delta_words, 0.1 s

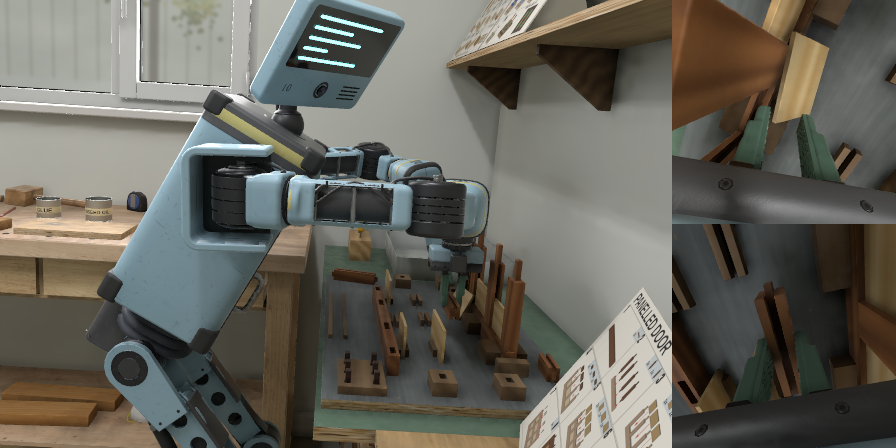R 279 402 1308, 1 100 0, 100 -1 0, 21. L 329 399 1501, 26 96 -9, -95 24 -20, 27. Base. Camera 504, 1 18 98, 100 -6 0

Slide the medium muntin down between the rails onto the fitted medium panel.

R right 4 up 49 near 4 tipaway 0 close 21 L right 0 tipaway 0 B500500500
